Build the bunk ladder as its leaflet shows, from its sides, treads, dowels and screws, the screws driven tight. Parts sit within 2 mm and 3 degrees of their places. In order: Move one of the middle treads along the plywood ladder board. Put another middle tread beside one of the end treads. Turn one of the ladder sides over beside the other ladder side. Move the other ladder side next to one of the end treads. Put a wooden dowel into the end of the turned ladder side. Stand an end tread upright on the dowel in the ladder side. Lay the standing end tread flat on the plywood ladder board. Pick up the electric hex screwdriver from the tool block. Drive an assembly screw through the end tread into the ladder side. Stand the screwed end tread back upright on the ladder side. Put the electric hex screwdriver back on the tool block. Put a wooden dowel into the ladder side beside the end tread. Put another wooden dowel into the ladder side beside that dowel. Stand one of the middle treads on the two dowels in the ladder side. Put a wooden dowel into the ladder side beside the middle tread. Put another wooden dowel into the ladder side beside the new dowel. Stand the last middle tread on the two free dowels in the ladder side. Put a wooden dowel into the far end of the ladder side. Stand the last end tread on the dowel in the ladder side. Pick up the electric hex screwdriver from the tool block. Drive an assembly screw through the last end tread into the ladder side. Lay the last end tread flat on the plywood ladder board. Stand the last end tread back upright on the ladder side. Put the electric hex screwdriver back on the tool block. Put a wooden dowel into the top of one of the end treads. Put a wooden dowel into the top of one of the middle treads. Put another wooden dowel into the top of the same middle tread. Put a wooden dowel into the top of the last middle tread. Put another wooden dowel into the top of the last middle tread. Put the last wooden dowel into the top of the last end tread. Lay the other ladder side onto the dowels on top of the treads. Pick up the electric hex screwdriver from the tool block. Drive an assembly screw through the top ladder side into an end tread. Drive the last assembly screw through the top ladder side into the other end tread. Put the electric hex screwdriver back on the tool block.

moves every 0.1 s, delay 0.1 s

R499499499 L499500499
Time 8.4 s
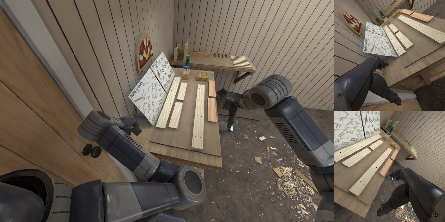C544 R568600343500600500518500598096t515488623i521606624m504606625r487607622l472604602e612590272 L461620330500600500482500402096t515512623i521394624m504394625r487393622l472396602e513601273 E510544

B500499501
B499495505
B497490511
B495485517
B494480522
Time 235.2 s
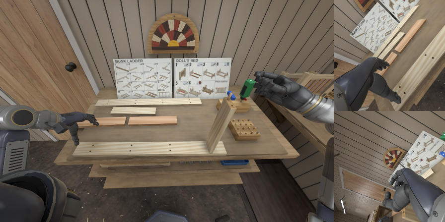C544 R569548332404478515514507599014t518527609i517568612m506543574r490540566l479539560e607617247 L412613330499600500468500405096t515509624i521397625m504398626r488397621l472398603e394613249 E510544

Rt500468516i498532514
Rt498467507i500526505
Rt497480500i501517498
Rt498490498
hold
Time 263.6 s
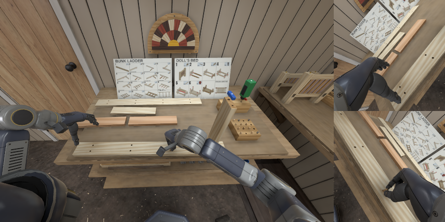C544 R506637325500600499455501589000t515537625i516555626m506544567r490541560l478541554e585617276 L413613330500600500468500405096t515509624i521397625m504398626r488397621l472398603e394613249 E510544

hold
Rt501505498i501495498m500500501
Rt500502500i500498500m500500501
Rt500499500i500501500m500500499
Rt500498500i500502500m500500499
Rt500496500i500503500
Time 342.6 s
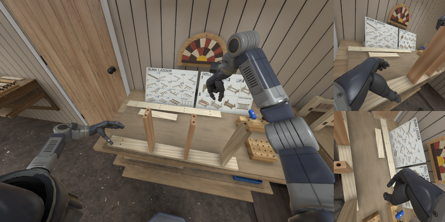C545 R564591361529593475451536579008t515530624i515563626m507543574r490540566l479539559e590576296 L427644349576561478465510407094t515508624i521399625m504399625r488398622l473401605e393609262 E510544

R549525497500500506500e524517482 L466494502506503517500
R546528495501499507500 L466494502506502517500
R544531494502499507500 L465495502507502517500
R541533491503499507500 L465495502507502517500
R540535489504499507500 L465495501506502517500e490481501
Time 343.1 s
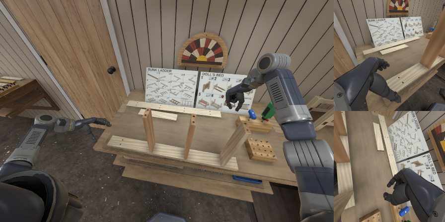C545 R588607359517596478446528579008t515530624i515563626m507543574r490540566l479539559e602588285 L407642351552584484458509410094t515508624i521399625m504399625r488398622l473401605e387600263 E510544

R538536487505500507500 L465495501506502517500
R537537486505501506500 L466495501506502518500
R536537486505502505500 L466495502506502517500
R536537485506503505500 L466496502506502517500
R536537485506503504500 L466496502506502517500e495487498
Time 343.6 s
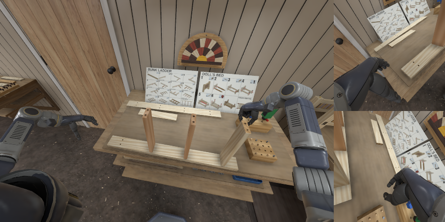C545 R607628353506599487446514583008t515530624i515563626m507543574r490540566l479539559e607603270 L386640353522597492453504412094t515508624i521399625m504399625r488398622l473401605e383592262 E510544

R537537485505504503500 L468496501506502517500e495488496
R537536486505506502500 L472497501505502514500e497492498
R537535486506506501500 L480498500504502510500e498495499
R536533487505506501500 L489499500502501506500
R534531488505506501500
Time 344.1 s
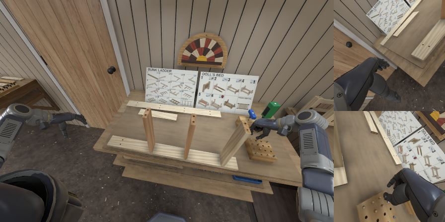C544 R627647346500600496454504589008t515530624i515563626m507543574r490540566l479539559e607611260 L372639354500600500449500414094t515508624i521399625m504399625r488398622l473401605e382588261 E510544

R525523491504504500500 L500499499
R516513494502503500500
R507505497
L500500499
hold
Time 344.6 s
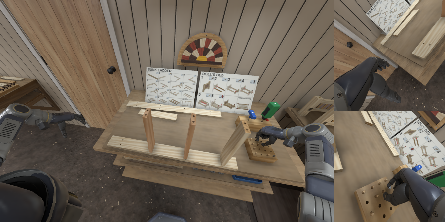C544 R635654344500600500458500591008t515530624i515563626m507543574r490540566l479539559e607612258 L372639354500600500449500414094t515508624i521399625m504399625r488398622l473401605e381588261 E510544

hold
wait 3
R499500499
hold
hold
hold
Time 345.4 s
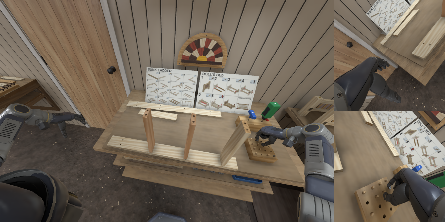C544 R634654344500600500458500591008t515530624i515563626m507543574r490540566l479539559e607612258 L372639354500600500449500414094t515508624i521399625m504399625r488398622l473401605e381588261 E510544

Re502497499 L501498499
R500500499e501495499 L501495499e500496500
Re499492500 L500490499e500492501
Re497489501 L500486499e500487501
Re497486501 L500484499e500484501
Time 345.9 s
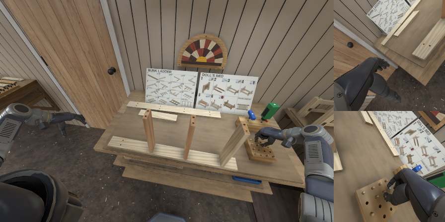C544 R634658344500600500458500591008t515530624i515563626m507543574r490540566l479539559e607612258 L372639354500600500449500414094t515508624i521399625m504399625r488398622l473401605e381588261 E510544

Re497484502 L500482499e501483501
Re496483502 L500481499e501482501
Re496484503 L501483499e500483500
Re497486503 L501485499e500485500
R500499499e498488502 L500488499e500488500
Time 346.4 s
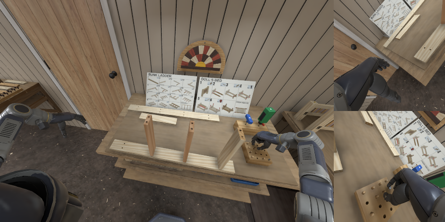C544 R634668344500600500458500591008t515530624i515563626m507543574r490540566l479539559e605614259 L372639354500600500449500414094t515508624i521399625m504399625r488398622l473401605e381589261 E510544

Re499492502 L500491499e501492501
hold
hold
hold
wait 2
R501499497 B501501500
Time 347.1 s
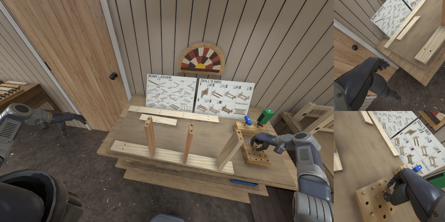C544 R634669344500600500458500591008t515530624i515563626m507543574r490540566l479539559e605614259 L372639354500600500449500414094t515508624i521399625m504399625r488398622l473401605e382588261 E510544

R503499496 B502503500
R505500495 B503505500
R506499494 B504506500
R507499492 B506508500
R509499490 B507510501
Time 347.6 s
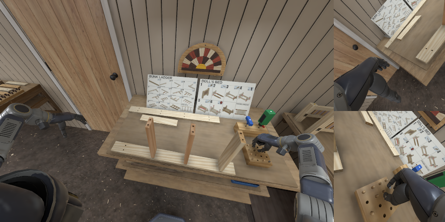C544 R637669341500600500458500591008t515530624i515563626m507543574r490540566l479539559e606613258 L372639355500600500449500414094t515508624i521399625m504399625r488398622l473401605e381588261 E510544

R510499489 B507511501
R510499489 B507512500
R511499488 L500499498 B508512500
R512499487 B509513501
R512499488 B509513501
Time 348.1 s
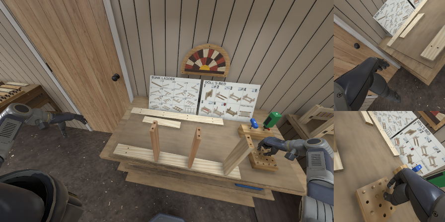C544 R644669335500600500458500591008t515530624i515563626m507543574r490540566l479539559e608613255 L372639354500600500449500414094t515508624i521399625m504399625r488398622l473401605e382588261 E510544

R512500488 B509513500
R510500488 B508512500
R510500489 B507511500
R509499489 B507510501
R509499490 B506509501
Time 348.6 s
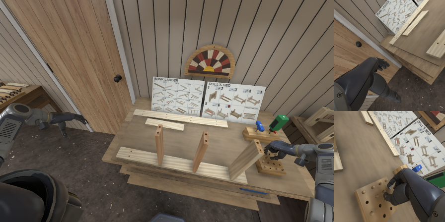C544 R649669330500600500458500591008t515530624i515563626m507543574r490540566l479539559e610611254 L372639354500600500449500414094t515508624i521399625m504399625r488398622l473401605e382588261 E510544

R507499493 B505507500
R505499495 B504505500
R504500496 B503504500
hold
hold
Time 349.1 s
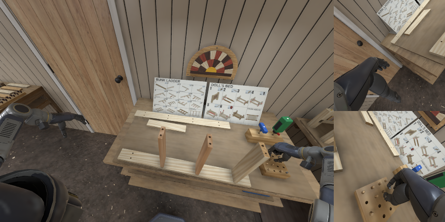C545 R651669327500600500458500591008t515530624i515563626m507543574r490540566l479539559e610610253 L372639354500600500449500414094t515508624i521399625m504399625r488398622l473401605e382588261 E510544

R500499498
hold
hold
hold
hold
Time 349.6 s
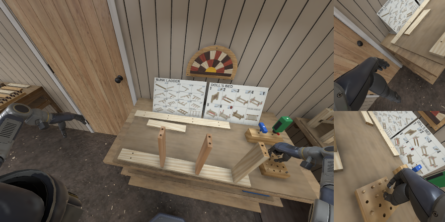C544 R651669328500600500458500591008t515530624i515563626m507543574r490540566l479539559e610610253 L372639354500600500449500414094t515508624i521399625m504399625r488398622l473401605e381588261 E510544

hold
hold
R500505499
R500510499
R500512499
R500510499
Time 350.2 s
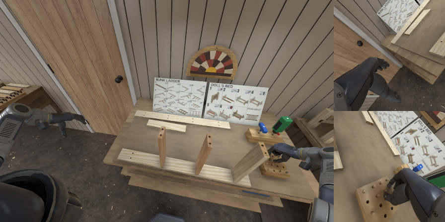C544 R651672328500600500458500591008t515530624i515563626m507543574r490540566l479539559e610610255 L372639354500600500449500414094t515508624i521399625m504399625r488398622l473401605e381588261 E510544

R500506499
hold
Ri500500499
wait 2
Ri500501500
Rt500504500i500498500
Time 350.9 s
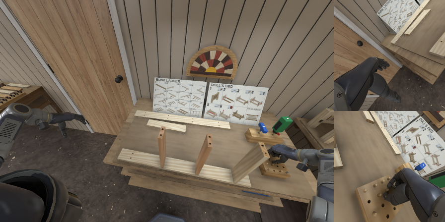C544 R651674328500600500458500591008t515530624i515563625m507543574r490540566l479539559e610610255 L372639354500600500449500414094t515508624i521399625m504399625r488398622l473401605e381588261 E510544

Rt500505500i500497501
hold
Rt500505500i501496500
Rt500504500i501494500
Rt500504500i501493500
Rt500505500
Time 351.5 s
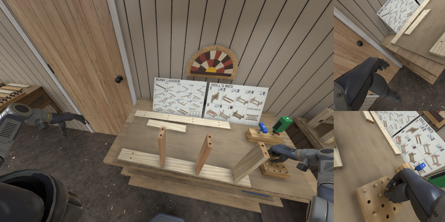C544 R651674328500600500458500591000t515537625i516558626m507543574r490540566l479539559e610610255 L372639354500600500449500414094t515508624i521399625m504399625r488398622l473401605e382588261 E510544

R500501498t500503499i500496498
Rt500507497i501492496m500500498r500500498l500500499
Rt501507497i502491496m500500497r500500497l500500497
Rt501509497m500500497
Rm500500497r500500497
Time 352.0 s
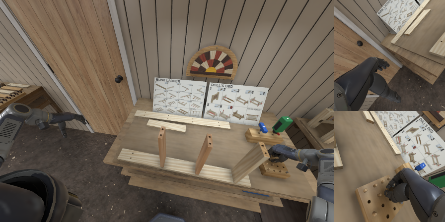C544 R651674328500600500458500591000t515538624i516556625m507543572r490540564l479539557e610610255 L372639354500600500449500414094t515508624i521399625m504399625r488398622l473401605e381588261 E510544

Rm500500497r500500497l501501498
hold
Rt501508498m500500497r500500497l501501498
hold
R500499499m500500497r500501498l500500498
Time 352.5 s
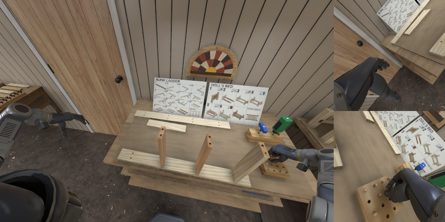C544 R651674328500600500458500591000t515538624i517556625m507543568r490540560l479540554e610610255 L372639354500600500449500414094t515508624i521399625m504399625r488398622l473401605e381588261 E510544

R500496499
R500492499
R500486499m500501498r500501499l500501499
R500481499
R499477499t501507498i500493498m500501499
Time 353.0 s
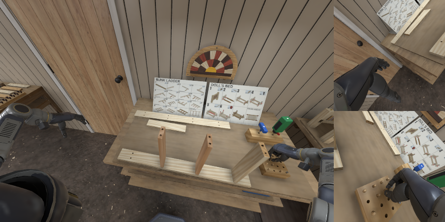C544 R651670328500600500458500591000t515538625i517556625m507544565r490541558l479541553e610611253 L372639354500600500449500414094t515508624i521399625m504399625r488398622l473401605e381588261 E510544

R498475500t502505499i500495499m500500501l500500501
R493473504498501502500m500500502r500500501
R486471510495501504500m500499503l500499502
R477470517492500506500t501506498r500500502
R471469522489501507500
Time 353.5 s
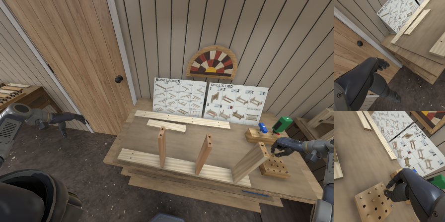C544 R647656331496600495459503591000t516538625i516557626m507544567r490542559l478541554e611608256 L372639354500600500449500414094t515508624i521399625m504399625r488398622l473401605e381588261 E510544

R467468524488501508500
R465468525488501509500
R464469524489502509500
R464470524490502508500
R463471523491501507500
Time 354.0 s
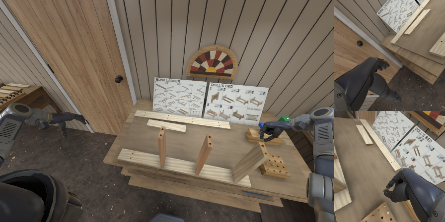C545 R628639343481595474460517590000t516538625i516557626m507544567r490542560l478540554e610596272 L372639354500600500449500414094t515508624i521399625m504399625r488398622l473401605e381588261 E510544

R462472523491501507500
R462473523492501506500
R461473522493501505500t499505498i501494498m500500501
R459473521493501505500
R458474520494501504500
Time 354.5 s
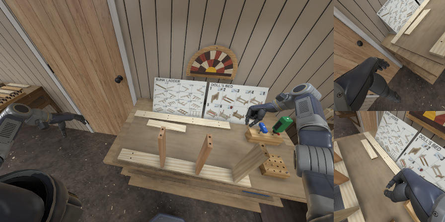C545 R606624356470587460459526587000t516538624i516556626m507543568r490542560l478540554e601582287 L372639354500600500449500414094t515508624i521399625m504399625r488398622l473401605e381588261 E510544

R458475518495502503500
R458476517495502503500
R457476516496502503500
R455476514497502502500
R455476512498502500500e483489511
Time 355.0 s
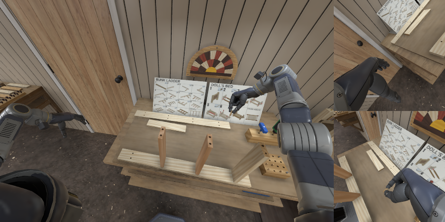C545 R582610366464580453460532586000t515538624i516556626m507544568r490542560l478540554e590573297 L372639354500600500449500414094t515508624i521399625m504399625r488398622l473401605e382588261 E510544

R455477511498502500500
R454477510498503500500
R453478508499503500500
R453478506500503499500
R456480504500504498500
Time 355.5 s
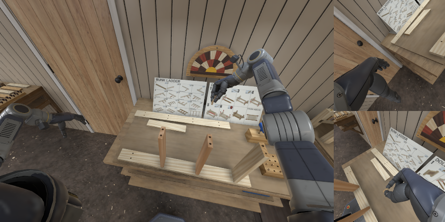C545 R557598373462579452464536586000t515538624i516556626m507544568r490542560l478540554e580570301 L372639354500600500449500414094t515508624i521399625m504399625r488398622l473401605e382588261 E510544

R473487501
R492495499
hold
R502500498
hold
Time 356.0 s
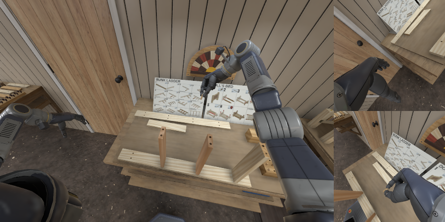C545 R547593374462580453467536587000t515538624i516556626m507544568r490542560l478540554e577569302 L372639354500600500449500414094t515508624i521399625m504399625r488398622l473401605e382588261 E510544

hold
R500500497t502506499
hold
R502499497
R502499497
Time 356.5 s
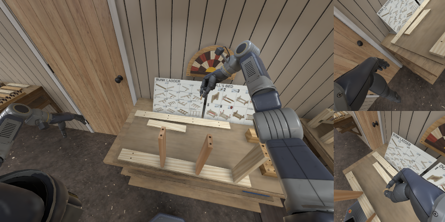C545 R547594374462580453467536587000t516538625i516556626m507544568r490542560l478540554e577570302 L372639354500600500449500414094t515508624i521399625m504399625r488398622l473401605e382588261 E510544

hold
hold
R480491499500502499500
R459482501500503497500
R449479500500504496500
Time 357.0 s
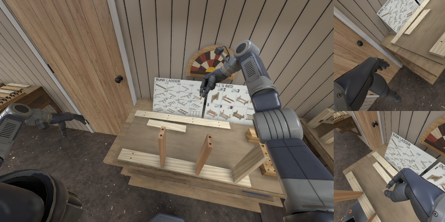C545 R541591374462580453469537588000t516538625i516556626m507544568r490542560l478540554e573568303 L372639354500600500449500414094t515508624i521399625m504399625r488398622l473401605e381588261 E510544

R449480498501505496500t500506498
R450481497501505497500e477489504
R451482495501505497500
R452483493501505496500
R450484492502505496500
